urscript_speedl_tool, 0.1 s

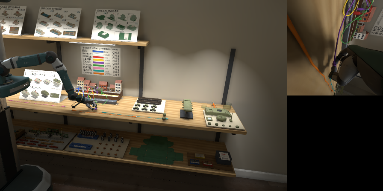R -389 803 1773, 74 61 -29, 34 3 94, 1, tips 17 35 106, 20 58 108, 6 45 63. Base. Camera 822, 1 35 94, 100 -4 0

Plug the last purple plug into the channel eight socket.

speedl(in_tool([-0.096, 0.069, -0.067, 0.02, 0.49, 0.56]), a=5)
rq_move(255)
set_thumb([0.000, -0.033, 0.025])
set_index([-0.004, 0.025, 0.020])
set_middle([0.000, 0.000, 0.000])
set_base([0.000, 0.000, 0.00])
